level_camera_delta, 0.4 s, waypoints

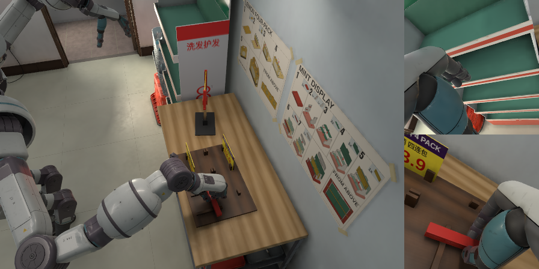R 37 967 554, 4 100 2, 98 -5 18, 2, tips 20 41 153, 24 73 155, 9 54 89. L -396 687 1195, 0 100 0, -77 0 -64, 119, tips 21 14 152, 30 -130 154, 6 -130 154. Base. Camera 1005, 0 74 67, 100 0 0

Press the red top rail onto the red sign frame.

R499426519500505500498t507542480i507460478m500500493 L500500500 B500500500
